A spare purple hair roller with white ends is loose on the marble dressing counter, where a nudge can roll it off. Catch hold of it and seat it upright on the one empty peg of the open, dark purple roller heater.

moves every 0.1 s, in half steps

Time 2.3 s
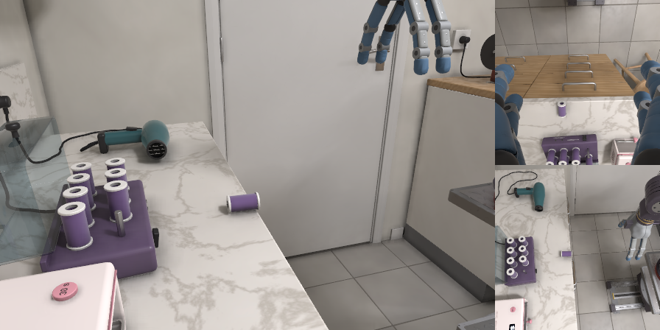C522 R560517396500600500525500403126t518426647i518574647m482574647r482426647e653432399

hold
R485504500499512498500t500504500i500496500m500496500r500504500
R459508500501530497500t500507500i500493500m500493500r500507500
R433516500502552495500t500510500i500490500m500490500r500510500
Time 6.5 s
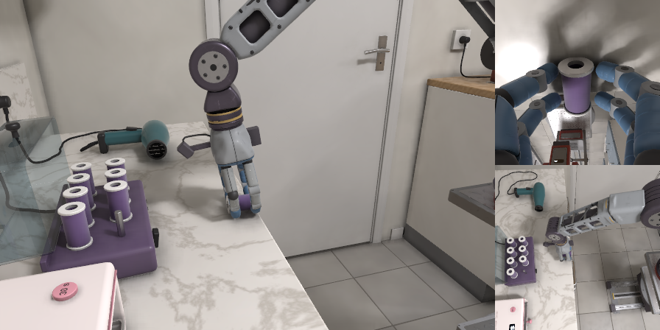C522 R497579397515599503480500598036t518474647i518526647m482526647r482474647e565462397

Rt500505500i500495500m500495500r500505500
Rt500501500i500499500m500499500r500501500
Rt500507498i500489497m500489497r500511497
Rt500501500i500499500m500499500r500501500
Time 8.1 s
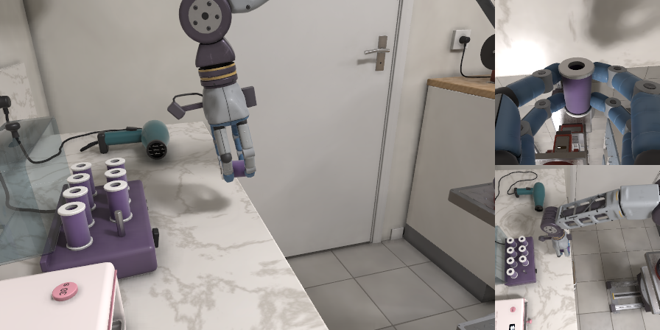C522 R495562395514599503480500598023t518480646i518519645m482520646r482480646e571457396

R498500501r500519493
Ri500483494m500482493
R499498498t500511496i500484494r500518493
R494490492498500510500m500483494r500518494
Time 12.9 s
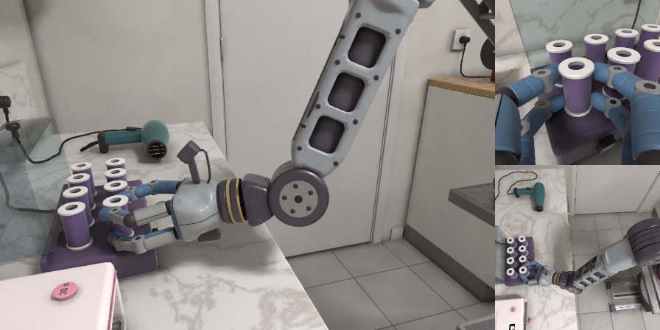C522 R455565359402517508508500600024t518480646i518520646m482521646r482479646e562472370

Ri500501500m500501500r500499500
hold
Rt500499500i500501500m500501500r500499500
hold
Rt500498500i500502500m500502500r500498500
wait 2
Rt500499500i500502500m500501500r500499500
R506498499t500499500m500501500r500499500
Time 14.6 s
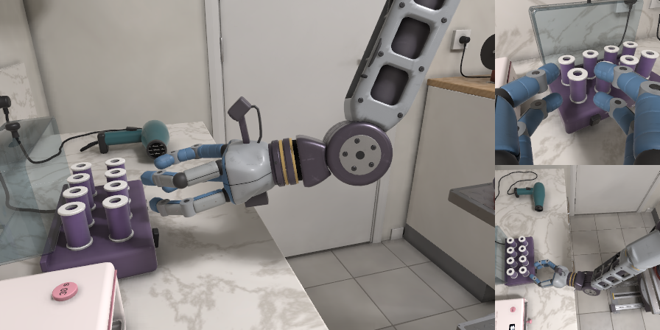C522 R471551358402518508508500600035t518474646i518525646m482526646r482474646e576457371

R521446498
R513464499
hold
R500496500
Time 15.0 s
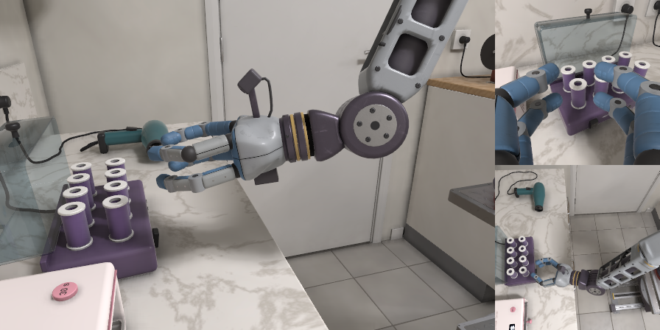C522 R475543357402518508508500600035t518474646i518525646m482526646r482474646e583451373

hold
hold
hold
hold
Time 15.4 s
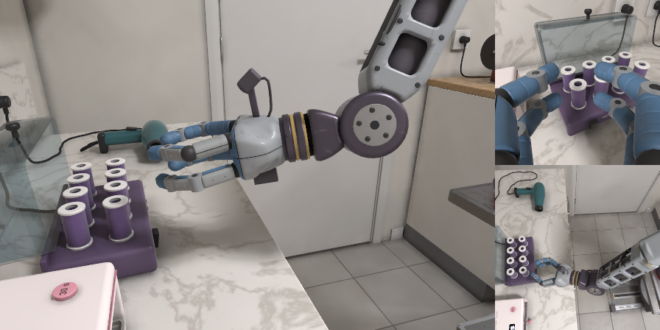C522 R474542357402518508508500600035t518474646i518525646m482526646r482474646e583451373

hold
hold
hold
hold
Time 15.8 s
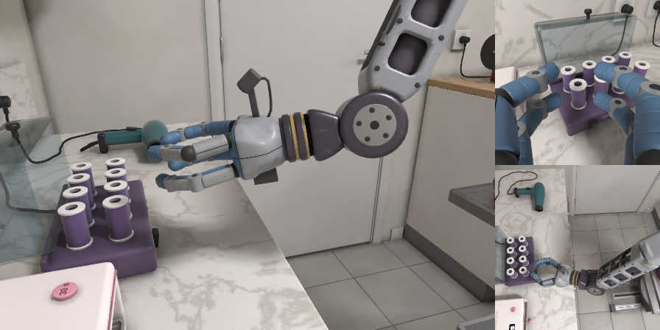C522 R474542357402518508508500600035t518474646i518525646m482526646r482474646e583451373

done
